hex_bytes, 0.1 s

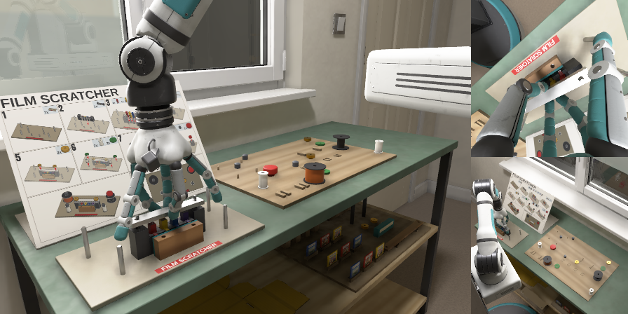R -127 266 568, 4 100 0, -66 2 75, 21, tips 0 -18 147, 100 -33 140, 11 15 146, -10 15 147, -89 -29 145. Base. Camera 1103, -1 29 96, 100 2 0

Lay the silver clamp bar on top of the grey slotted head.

800800800800800800F72800800800800800800800800800800800800800800800800800800
